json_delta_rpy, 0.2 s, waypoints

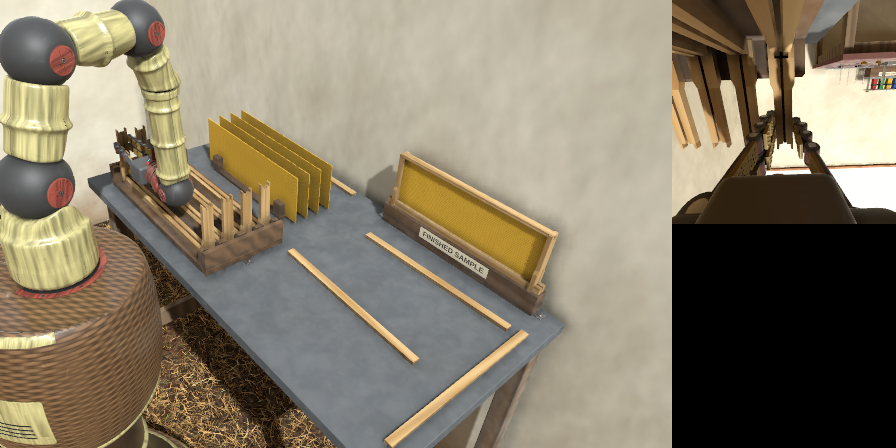R 553 134 139, 60 80 0, -80 60 0, 26. Base. Camera -699 -638 895, 81 11 -58, 19 -98 8

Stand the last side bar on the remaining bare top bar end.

{"arm": {"position": {"x": -0.9, "y": -0.6, "z": -5.6}, "rotation": {"roll": -0.1, "pitch": 0.0, "yaw": 0.0}, "grip": 0.11}, "base": {"forward": 0.1, "left": 0.1, "turn_left": 0.0}}
